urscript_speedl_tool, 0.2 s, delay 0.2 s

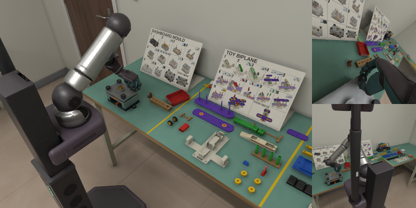R -196 839 1196, 4 100 -1, 99 -4 -15, 20, tips 15 30 124, 25 63 125, 5 67 126, -10 43 56, -22 42 51. Base. Camera 941, -5 63 78, 100 8 0

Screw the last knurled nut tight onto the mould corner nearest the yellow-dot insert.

speedl(in_tool([-0.001, 0.000, -0.002, 0.00, 0.01, -0.20]), a=5)
rq_move(147)
set_thumb([0.000, -0.042, 0.001])
set_index([0.000, 0.046, 0.000])
set_middle([0.002, 0.035, 0.001])
set_ring([0.001, -0.006, 0.011])
set_little([-0.001, -0.004, 0.009])
set_base([0.000, 0.000, 0.00])
